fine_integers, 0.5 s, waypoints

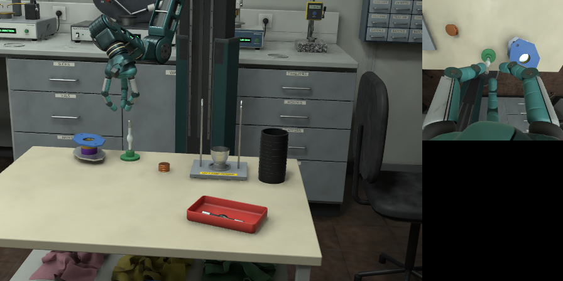R 480 23 185, -1 0 -100, -8 -100 0, 30, tips 0 -23 152, 20 12 153, -20 12 153. Base. Camera 1834 1035 602, -85 -44 -30, -47 88 3
48043,2301,18470,31367,-1222,-85,2970,0,-2310,15245,2000,1155,15297,-2014,1163,15278,0,0,0

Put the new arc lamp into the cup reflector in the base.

47614,2345,18794,31371,-1222,28,2960,0,-2293,15241,1995,1156,15317,-1982,1198,15308,-3221,-2,32
